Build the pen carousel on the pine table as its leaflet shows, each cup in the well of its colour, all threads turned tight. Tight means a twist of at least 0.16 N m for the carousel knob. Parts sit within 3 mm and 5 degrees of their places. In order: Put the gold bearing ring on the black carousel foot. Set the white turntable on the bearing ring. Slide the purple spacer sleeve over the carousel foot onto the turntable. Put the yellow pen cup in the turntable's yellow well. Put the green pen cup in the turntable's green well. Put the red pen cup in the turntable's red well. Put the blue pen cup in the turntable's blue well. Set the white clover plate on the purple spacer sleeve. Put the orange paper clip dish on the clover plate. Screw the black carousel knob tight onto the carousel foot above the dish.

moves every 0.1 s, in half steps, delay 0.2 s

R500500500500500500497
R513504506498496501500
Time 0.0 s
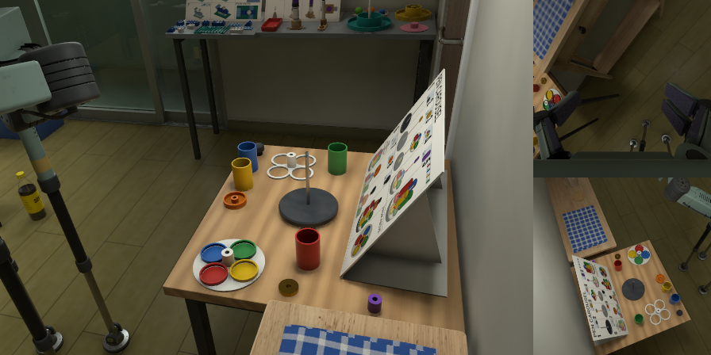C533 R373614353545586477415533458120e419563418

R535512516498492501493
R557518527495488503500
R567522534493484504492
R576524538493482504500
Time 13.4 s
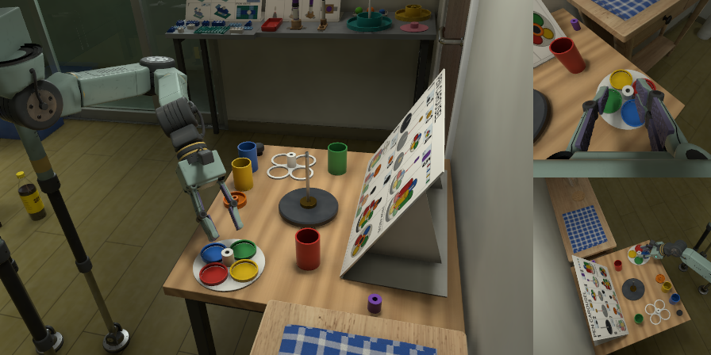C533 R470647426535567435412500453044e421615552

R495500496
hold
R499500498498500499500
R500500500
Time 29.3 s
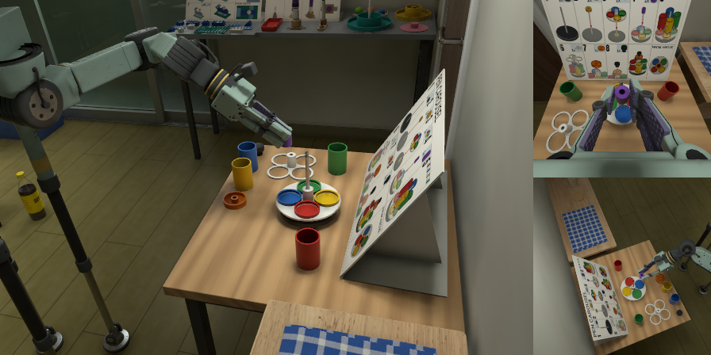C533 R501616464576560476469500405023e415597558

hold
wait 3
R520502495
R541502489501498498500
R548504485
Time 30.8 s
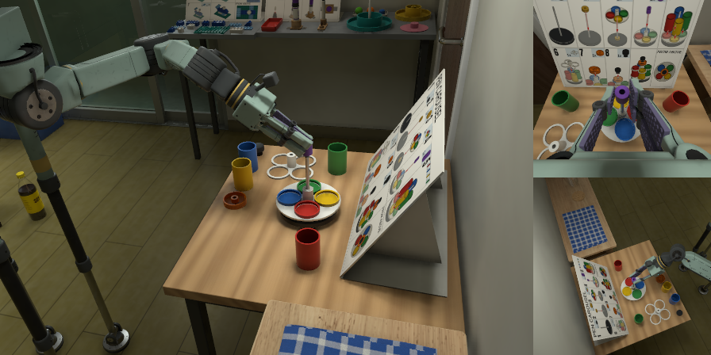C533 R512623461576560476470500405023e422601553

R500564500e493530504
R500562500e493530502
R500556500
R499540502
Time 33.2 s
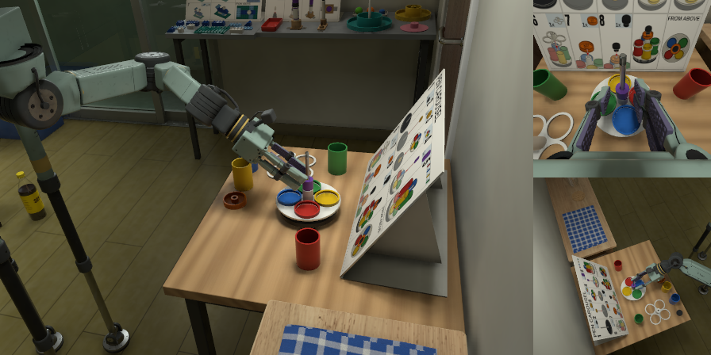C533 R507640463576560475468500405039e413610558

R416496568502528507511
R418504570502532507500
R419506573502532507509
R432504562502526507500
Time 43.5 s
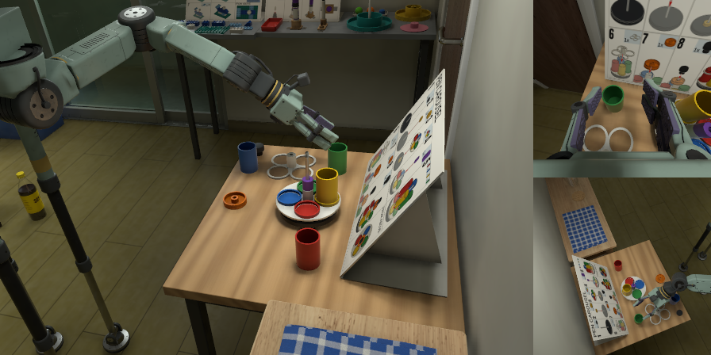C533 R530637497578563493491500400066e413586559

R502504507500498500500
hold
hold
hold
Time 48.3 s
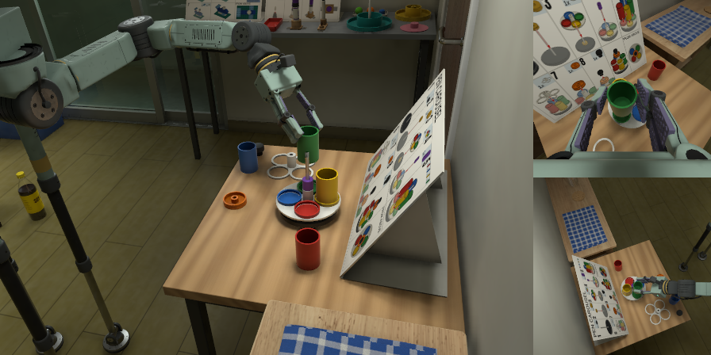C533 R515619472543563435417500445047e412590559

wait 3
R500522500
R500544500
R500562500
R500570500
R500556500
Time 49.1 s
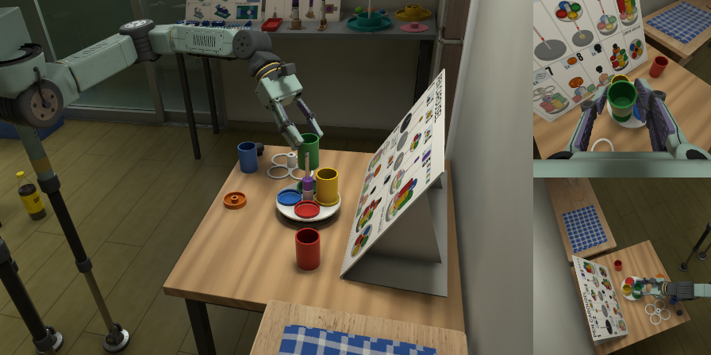C533 R515628472543563435417500445047e412594560

R500540500
R499526502
R500518500
R500514500
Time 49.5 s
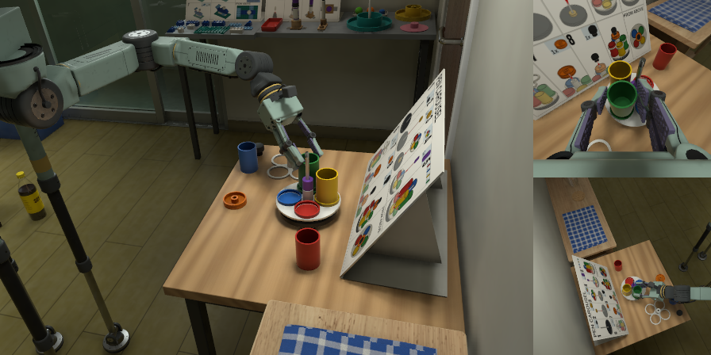C533 R515638472543562435417500445047e412599560

R500510500
hold
hold
R500500500
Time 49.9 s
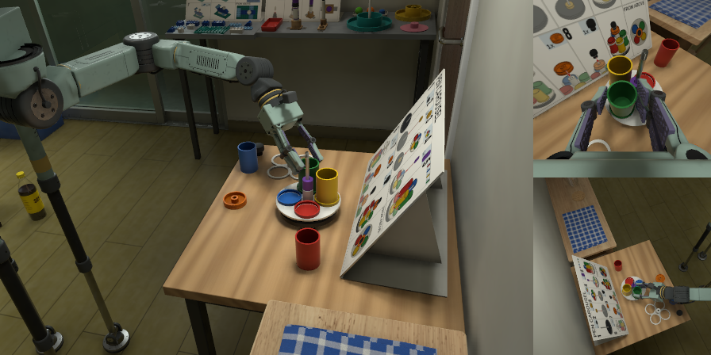C533 R515640472543563435417500445047e412600560

hold
R500500500500500500510
hold
hold
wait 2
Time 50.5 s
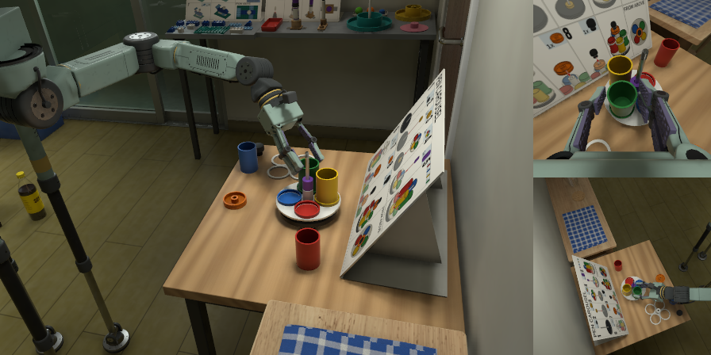C533 R515640472543563435417500445057e412600560

hold
R490486514
R476472524
R456462515500492500500
R443462494502482501503
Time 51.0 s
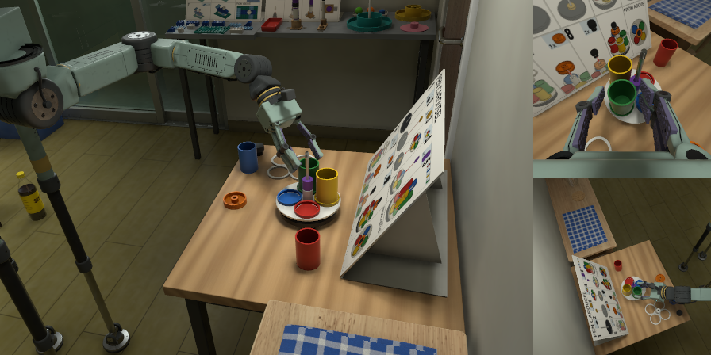C533 R513637475543563435417500444057e409599562

R449482461502478501500
R463504433500478500505
R474514418499478502500e536434469
R482514410499478502500e557492466
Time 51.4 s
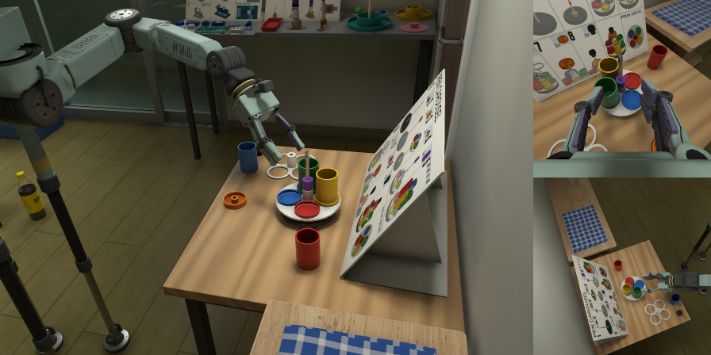C533 R502633467553563443426501432062e404581563

R496514405499478502500e574536465
R509512401498478499500e589548450
R516510401498480499503
R519508404500482500500
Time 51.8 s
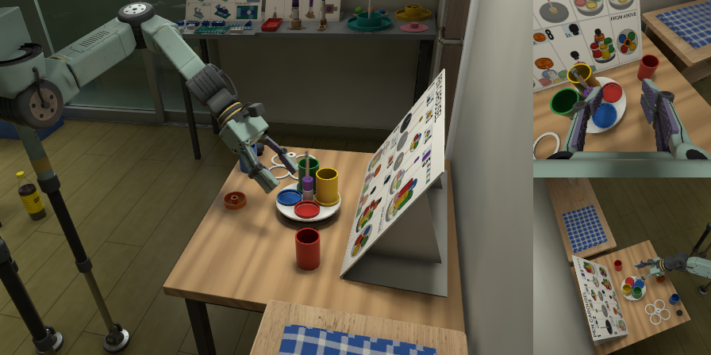C533 R501636446561563452438500421062e420584554

R519508412500484500500
R514508427500486500500e561512432
R511506447501490498500e544506446
R507502467501494498500
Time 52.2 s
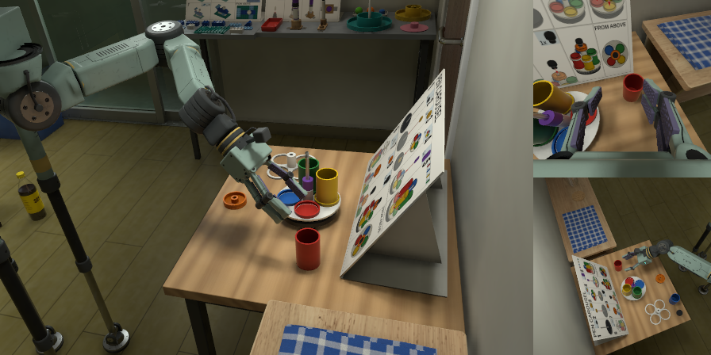C533 R504638427566564460448499414065e437590538

R504502480500496500500
R502504486
R504502495500498500500
R501500498
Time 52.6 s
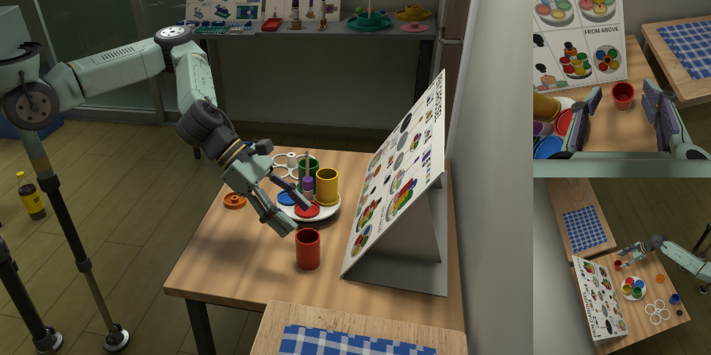C533 R506639421568563462451500413065e441591532

hold
hold
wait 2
R510514494
R517528490
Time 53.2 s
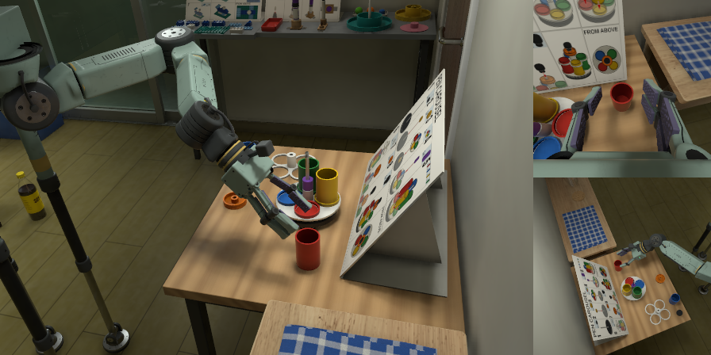C533 R506639421568563463452500412065e441592531

R517534490
R514530494
R508524494
R503518497
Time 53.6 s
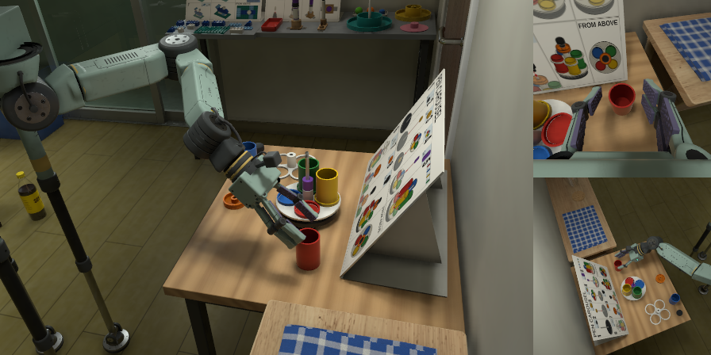C533 R509646419568563463452500412065e443596529

R500510500
R500506500
R500504500
hold
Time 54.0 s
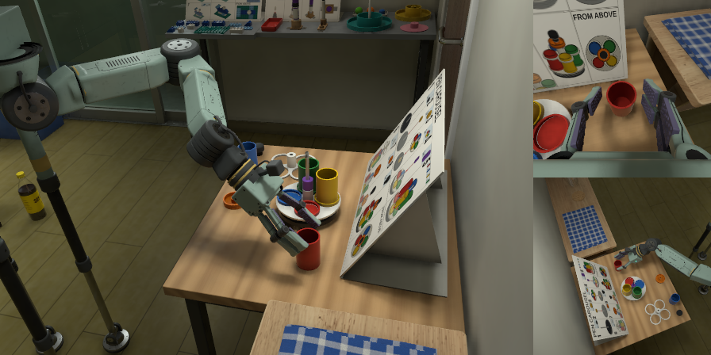C533 R510648419568563463452500412065e443598528

hold
R500500500500500500472
hold
hold
hold
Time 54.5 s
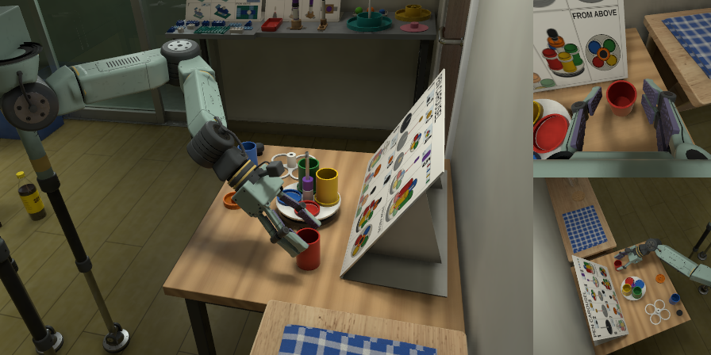C533 R510648419568563463452500412063e443599528

hold
hold
hold
hold
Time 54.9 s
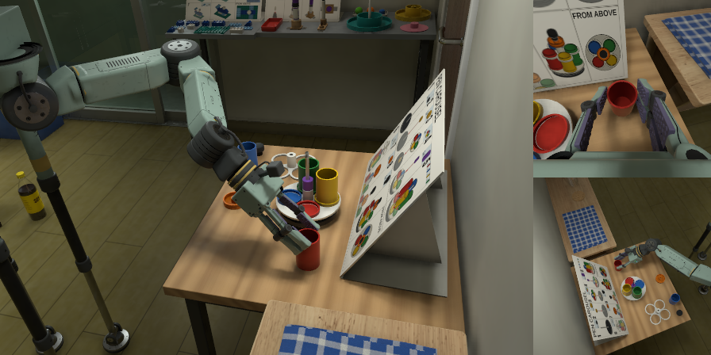C533 R510648419568563463452500412047e443599528

hold
hold
R500480506500496500500
R501460513500490500500e500470500
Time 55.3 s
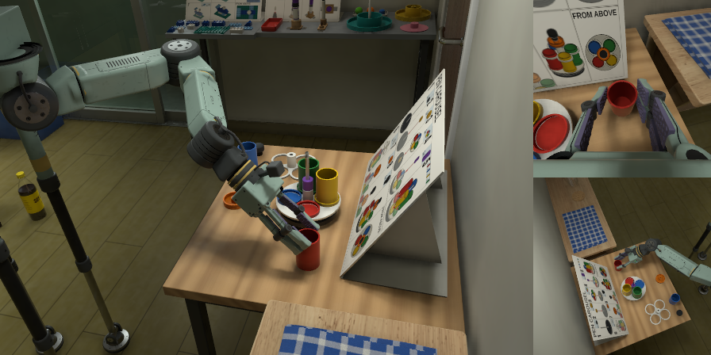C533 R510648419568563463452500412046e443599528

R502452521500480500500e501464496
R504454530500470500500
R504458537500464500500
R504462538502464501500
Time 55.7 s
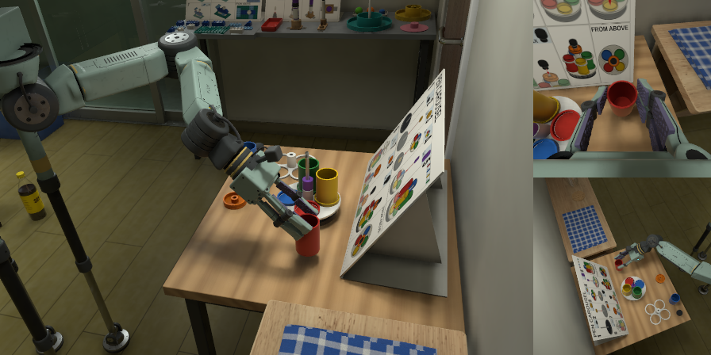C533 R510639423572563472465500406046e443593528

R502468536502464501500
R504472538500462500500
R503472540501462498500
R504472538502462499500
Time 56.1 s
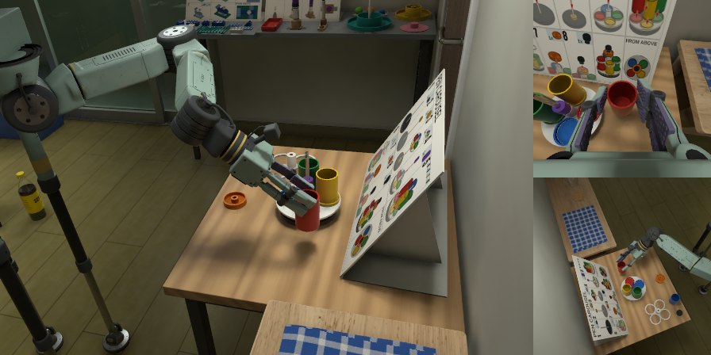C533 R511631432577564493492500400046e445588524

R502474536502462501500
R504474538500462500500
R502474538500464500500
R502474536500466500500e506478479
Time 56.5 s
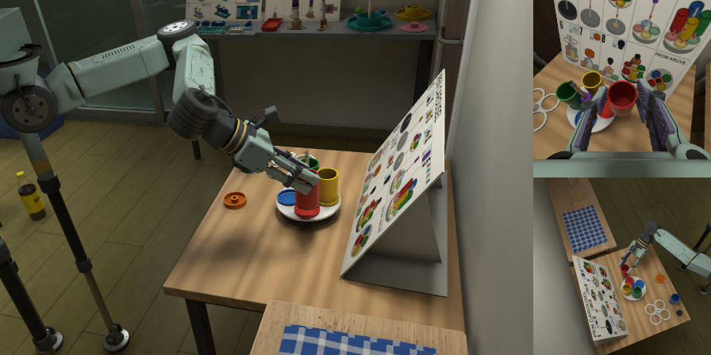C533 R511625441576563516520500402046e447585520

R503478528502472501500e502462478
R502484521502478501500e499458481
R499490516500484500500e499474489
R499494510500490500500
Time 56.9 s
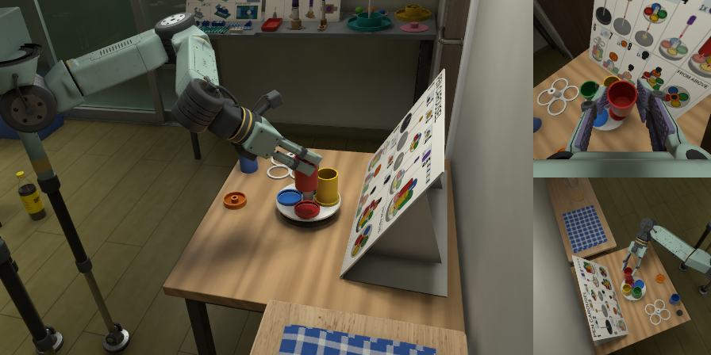C533 R512621447571563532541500409046e447578515

R500496506500494500500
R501496502
R499498502500498500500
hold
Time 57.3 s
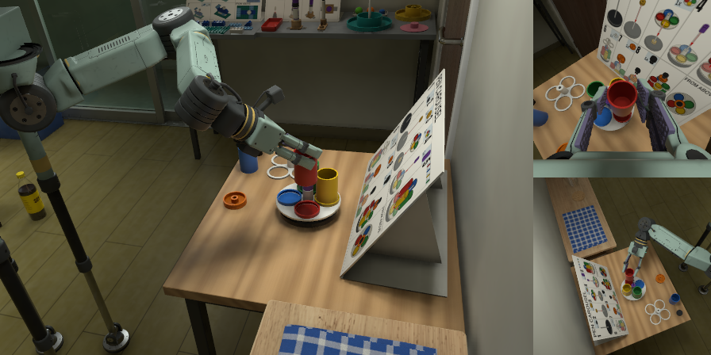C533 R512620449569563536546500411046e447576515

R500500500
hold
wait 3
R500522500
R501544498501500498500
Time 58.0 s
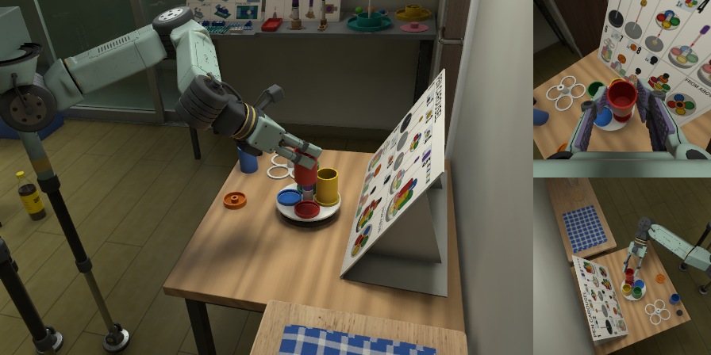C533 R512620449568563536546500411046e447576514

R501562498
R500570500
R500556500
R500538500
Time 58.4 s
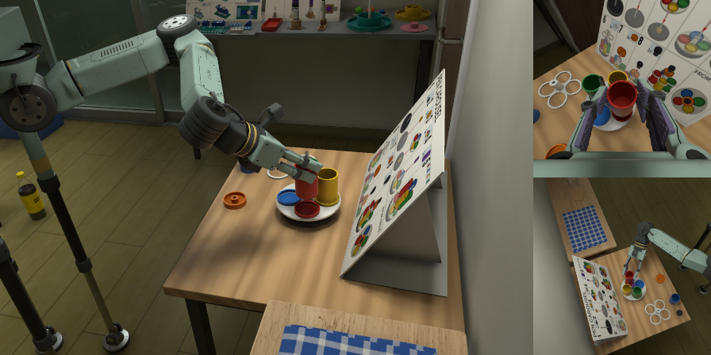C533 R512632449569563536546500411046e449583514

R498524499
R498520499
R500514500
R500510500
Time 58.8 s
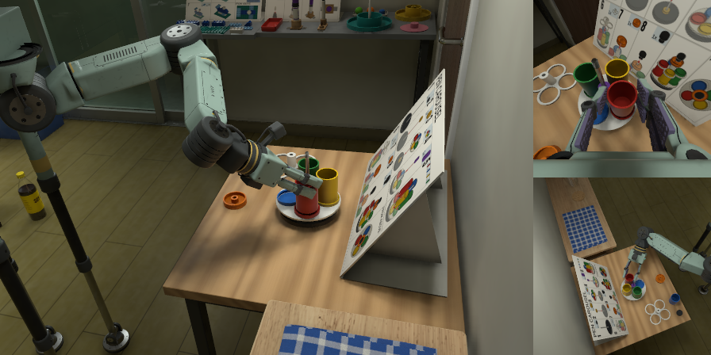C533 R512639449569563536546500411046e449586514

hold
hold
R500500500500500500510
hold
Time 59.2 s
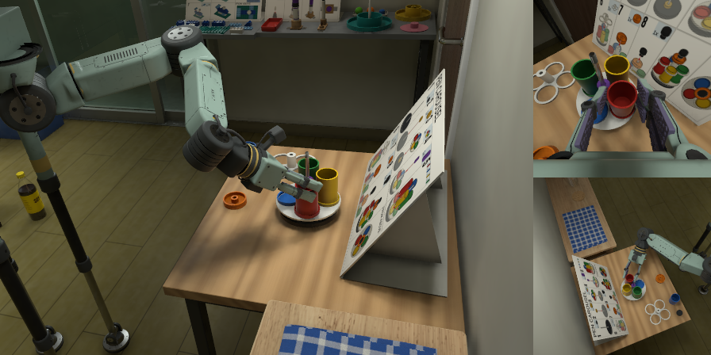C533 R512640449569563536546500411046e450587514

hold
hold
hold
hold
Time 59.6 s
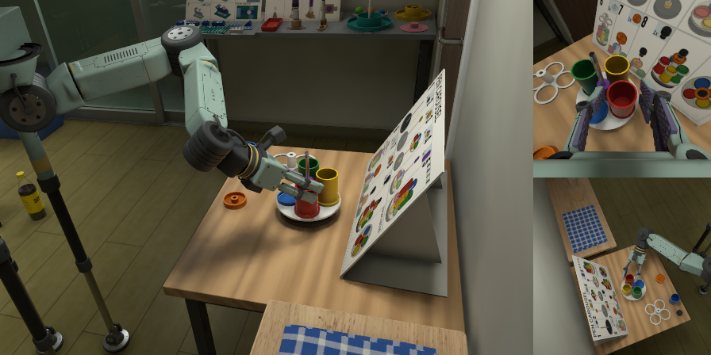C533 R512640449569563536546500411057e450587514

R487486494
R471472494500504500500e493466502
R454468514499512502500e476456539
R446472543499522502503
R449488569499528502500
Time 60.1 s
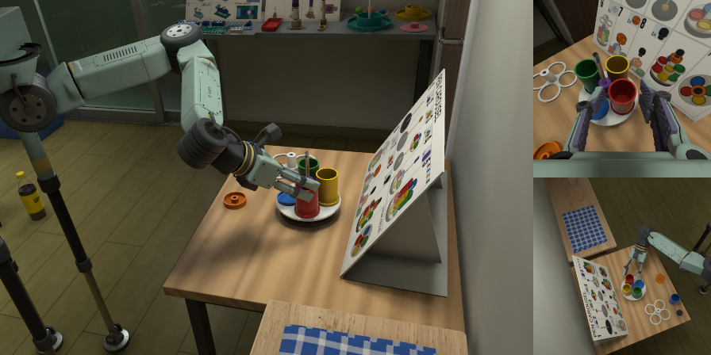C533 R507636448570563534544500410057e447581517

R455502585499532502503
R458508590499534504500
R457510592499536504500
R457510594499536502500e350498617
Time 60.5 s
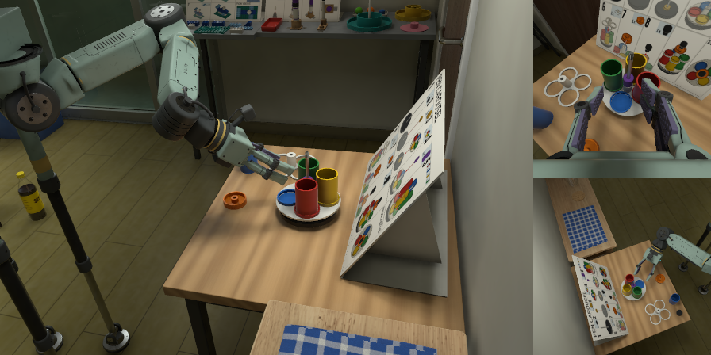C533 R497634464575564518523500403060e429578543

R457508592499534502503e339496598
R458508590501534502500e330494579
R456508587499536502500e328486551
R456510589499534504500e332468529
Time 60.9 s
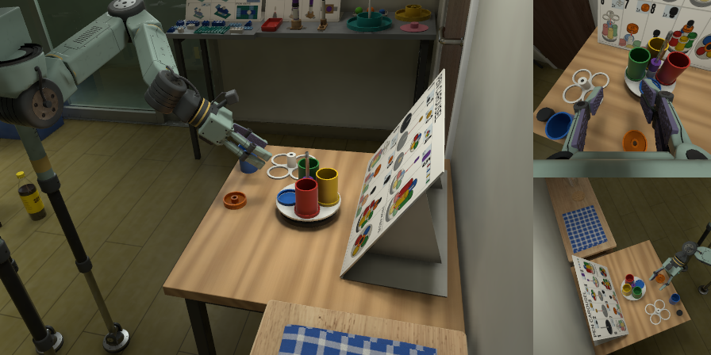C533 R487636484576565497496500400063e395578566

R460508582499532504500e359464506
R468506568499526502500e395470495
R477504552500520500503e431480493
R485504537499514502500e458486494
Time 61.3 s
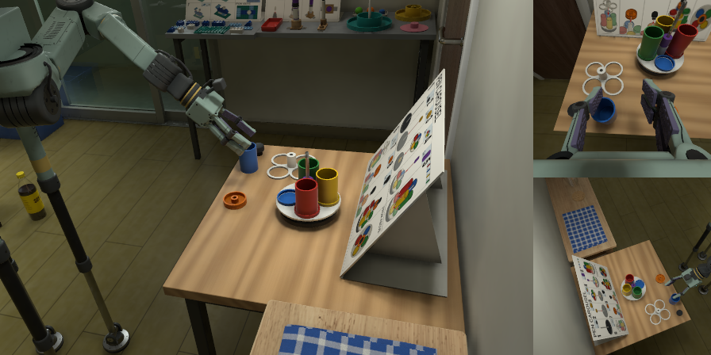C533 R478638502572567479472500404063e364571569

R492502523499508502500e476492495
R494502513500506500500e486504498
R495500509e485508502
Re493506502
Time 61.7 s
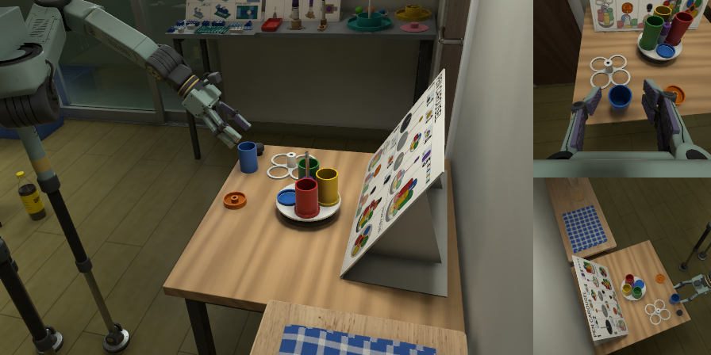C533 R475639509569567472463500407066e356570568

hold
hold
hold
hold
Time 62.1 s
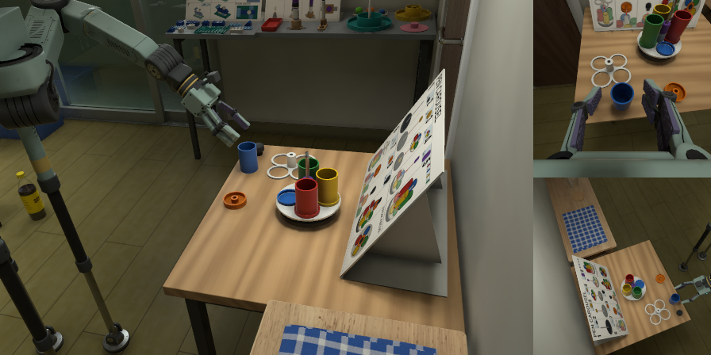C533 R474638510569567471462500408066e356571568

R509514496
R517528492
R519534493
R514530494
R507524496502500501500
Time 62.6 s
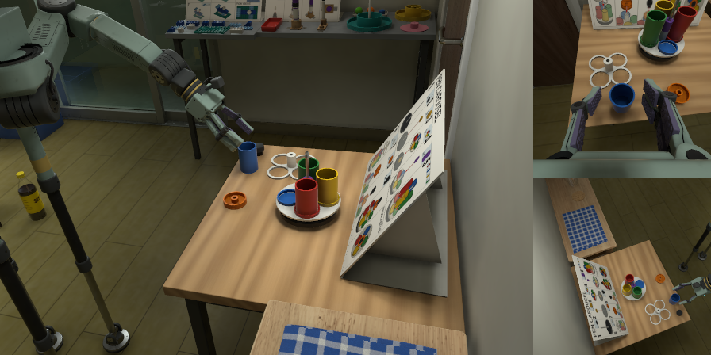C533 R477643509569567471462499408066e360576570

R502518499
R500512500
R500508500
hold
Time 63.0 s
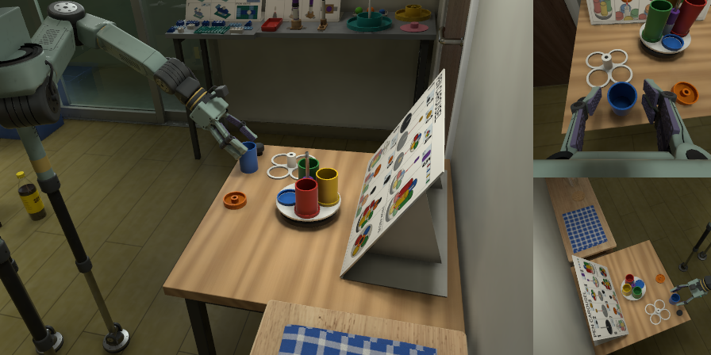C533 R478648508569567471462500408066e362581571

hold
R500500500500500500471
hold
hold
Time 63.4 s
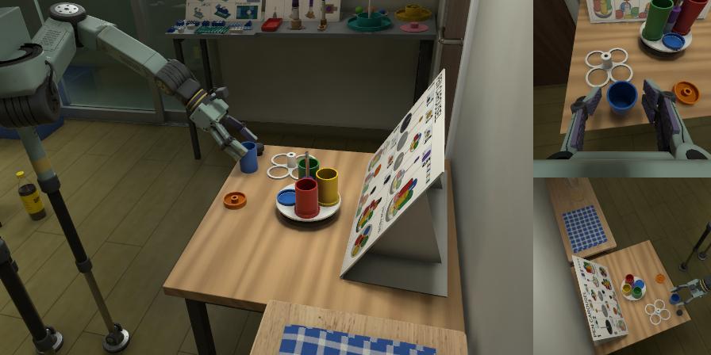C533 R478648508569567472462500408065e362582571

hold
hold
hold
hold
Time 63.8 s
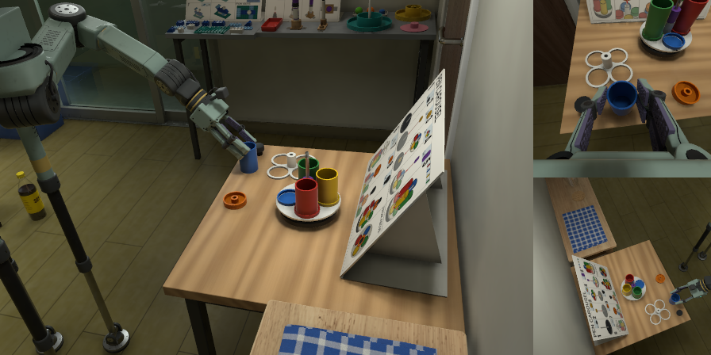C533 R478648508569567472462500408047e362582571

hold
hold
hold
R504480495
R509458484500498500500
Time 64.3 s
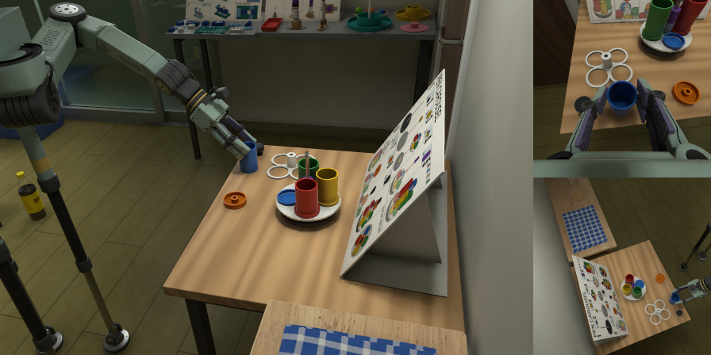C533 R478648508569567472462500408046e362582571

R520448460500494500500e537478496
R533446436500490500500
R543450421500488500500
R547456416500488500500
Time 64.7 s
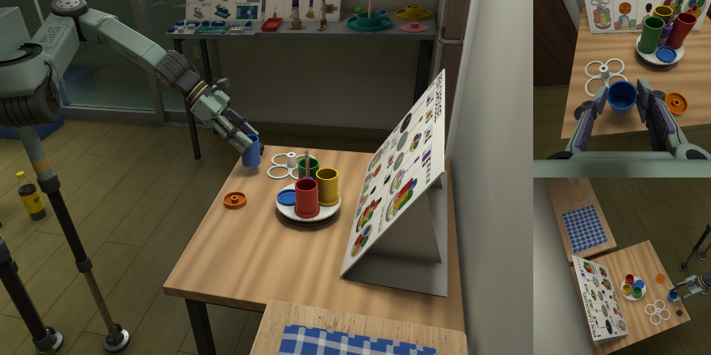C533 R484636498570567475467500406046e370577570

R545458413501486498500e615490475
R545460413501486498500e614478464
R545460413501488498500e614476451
R542464416500488500500e605478445
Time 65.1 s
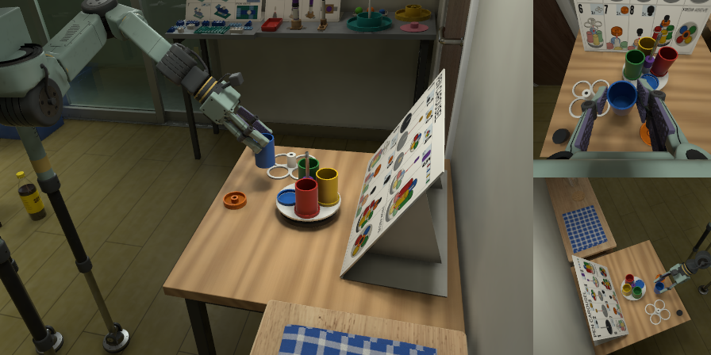C533 R493628481572567482475500403046e396575565

R536470433498490499500e579478450
R528474446498492499500e561480455
R519482464501494498500
R510490478
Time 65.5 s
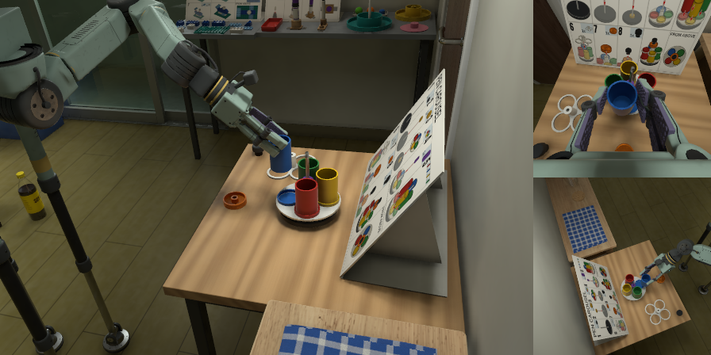C533 R501621464573567488484500401046e415570553

R508494486500498500500
R505496491
hold
hold
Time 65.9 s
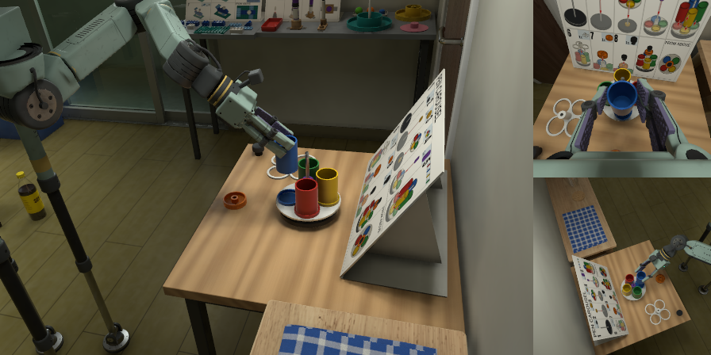C533 R503620462573567489485500401046e419569550

R500500500
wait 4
R500520500
R500544500
R502564499
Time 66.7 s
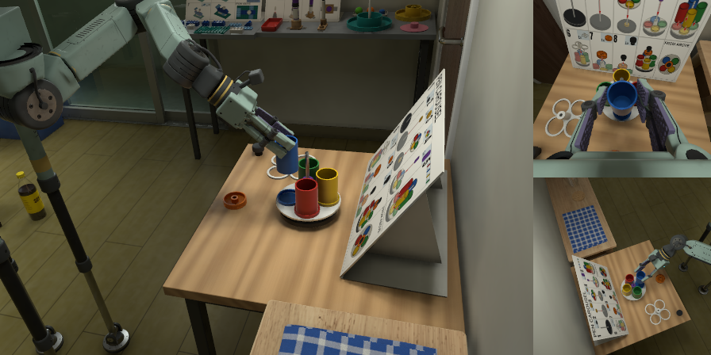C533 R503620462573567489485500401046e419570550

R501568498
R498556499
R499538502e506520500
R500526500e504514501
